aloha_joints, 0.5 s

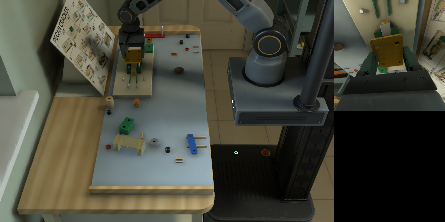R joints 14 41 88 0 51 -105, 560 -126 100, 0 0 -100, 100 2 0, 64. Torso joints 518. Base. Camera 375 1151 1025, 3 -71 -70, -100 -2 -2
[0.246, 0.718, 1.540, -0.001, 0.886, -1.837, 0.68, 0.518, 0.000, 0.000, 0.000]

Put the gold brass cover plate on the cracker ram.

[0.251, 0.730, 1.541, 0.015, 0.875, -1.849, 0.57, 0.518, 0.000, 0.000, 0.000]
